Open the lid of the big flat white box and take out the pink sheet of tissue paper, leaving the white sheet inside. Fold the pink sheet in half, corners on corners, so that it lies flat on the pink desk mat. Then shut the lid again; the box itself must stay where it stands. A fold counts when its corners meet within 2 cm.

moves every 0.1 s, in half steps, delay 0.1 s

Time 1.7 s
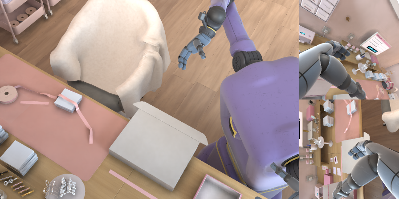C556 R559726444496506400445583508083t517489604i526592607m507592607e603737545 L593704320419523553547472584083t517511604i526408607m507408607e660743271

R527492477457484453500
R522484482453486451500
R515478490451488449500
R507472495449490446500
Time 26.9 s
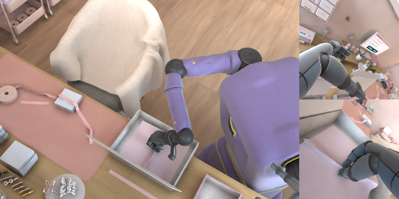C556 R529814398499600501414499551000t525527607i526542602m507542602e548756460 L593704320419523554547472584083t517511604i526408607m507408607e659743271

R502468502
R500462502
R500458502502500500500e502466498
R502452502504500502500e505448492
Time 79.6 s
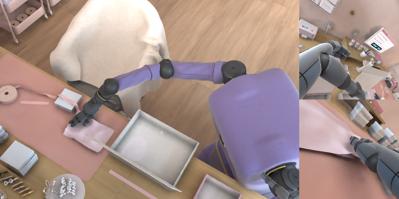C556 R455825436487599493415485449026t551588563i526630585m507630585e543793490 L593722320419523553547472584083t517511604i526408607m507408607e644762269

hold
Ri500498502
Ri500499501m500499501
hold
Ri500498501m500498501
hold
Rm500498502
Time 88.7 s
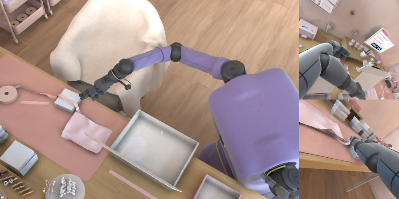C556 R464815462477597490411475462026t551588563i526630585m507630585e556792516 L593722320419523553547472584083t517511604i526408607m507408607e644762269

R495450506502500496500
R493440507503500494500
R496444504503500494500
R498460504
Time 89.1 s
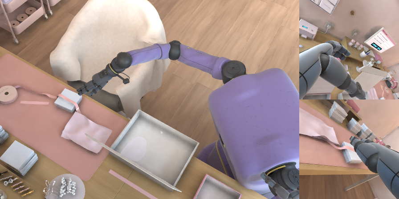C556 R462804463480598492410479461026t551588563i526630585m507630585e553787514 L593722320419523553547472584083t517511604i526408607m507408607e643762269

R500480502
hold
hold
Rt505497502i500498502m500498502
Rt518480513i500491509m500491509
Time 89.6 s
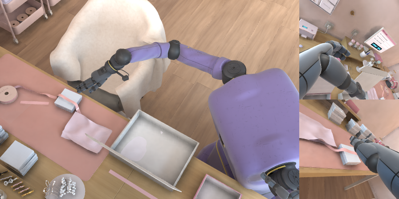C556 R462802463481598492410479461026t552588564i526629585m507629585e552786514 L593722320419523553547472584083t517511604i526408607m507408607e643762269

Rt517454528i500477517m500477517
Rt494431538i500471518m500472517
Rt456421531i500472513m500473513
Rt454441516i500482506m500482506
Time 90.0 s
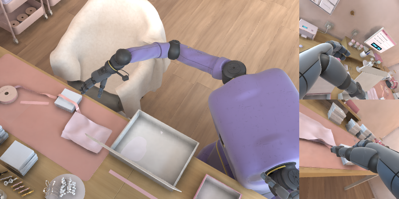C556 R462802463481598492410479461062t555524602i526602604m507602604e552786514 L593722320419523553547472584083t517511604i526408607m507408607e643762269

hold
Rt487484497
Rt492493498
R502490502t494497499 L504492502e506496501
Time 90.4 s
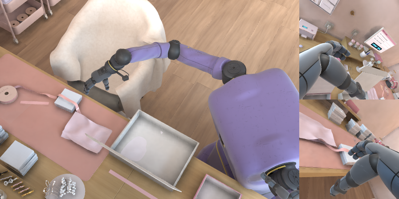C556 R462802463481598492410479461083t521490605i526592606m507592606e552786514 L593722320419523553547472584083t517511604i526408607m507408607e643762269

R504474502e500498482 L508478503e510486501
R506454501500500502500e501494472 L510460503500500502500e514472503
R506446501e501484468 L508450503e506462505
R504444502e500476466 L504446502e497458506
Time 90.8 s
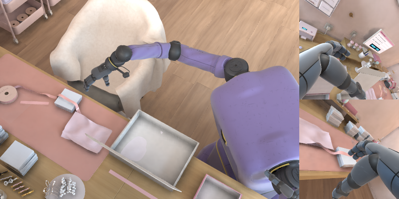C556 R463793463480598492410478461083t517489604i526592606m507592606e553783510 L595715321418522553547472584083t517511604i526408607m507408607e645755270

R500454502e501472468 L500452500e501462506
R500462500e503470470 L500460500e508468503
R502466500e505470470 L498462500e510470503
R500472500e506472466 L498466500e516474502
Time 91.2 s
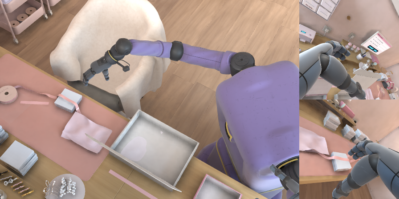C556 R462784463480598492410479461083t517489604i526592606m507592606e554777504 L594705320418522553547472584083t517511604i526408607m507408607e647747271

R498486500500500498500e503482468 L496480500e518484500
R500498498e500496478 L496494500500500498500
R500502500e497504488
hold
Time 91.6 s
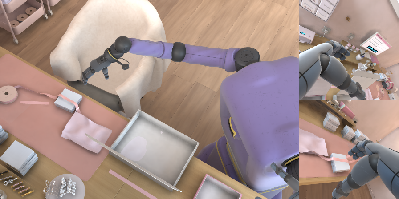C556 R462784463481598492410480461083t517489604i526592606m507592606e554775500 L593704320419523554547472584083t517511604i526408607m507408607e649745271

hold
hold
R509486491t500511501i500488500m500488500
R516478478
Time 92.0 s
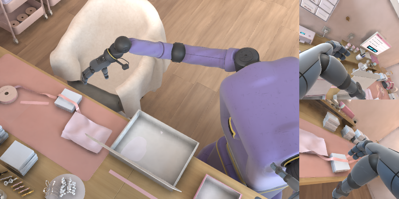C556 R462783463481598492410479461083t517491605i526590607m507590607e554775500 L593703320419523553547472584083t517511604i526408607m507408607e649745271

R526464461500496502500t499513501i500488500m500488500
R534450447498494502500t499511500i500488500m500488500
R539442438498494502500t500504500i500497500m500498500
R541440434500492502500t500504500i500496500m500496500
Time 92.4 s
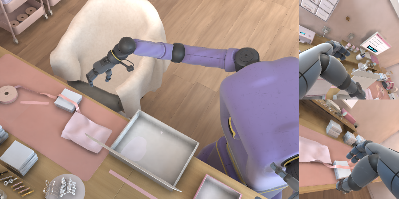C556 R469773451480598491412478458054t517506606i526575607m507575607e553774497 L593703320419523553547472584083t517511604i526408607m507408607e649745271

R541440434500492500500t500503500m500499500
R541440434498492500500t500507500i500495500m500497500
R539442436498494502500t500501500i500499500m500499500
R536446443500494502500t500504500i500496500m500498500
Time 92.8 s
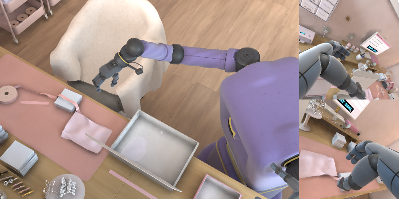C556 R477761437480597489415477453048t517510606i526573607m507573607e550769491 L593703320419523553547472584083t517511604i526408607m507408607e649745271

R529458457t500498500i500499500
R519472474500496500500t500499500
R509486489
hold
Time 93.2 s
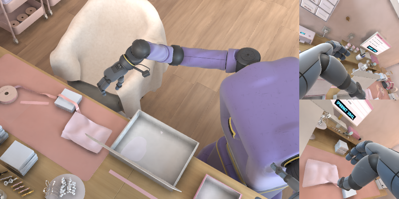C556 R481755430480597489416477451048t517509606i526572607m507572607e549766487 L593703320419523554547472584083t517511604i526408607m507408607e649745271

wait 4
R504498504
hold
hold
hold
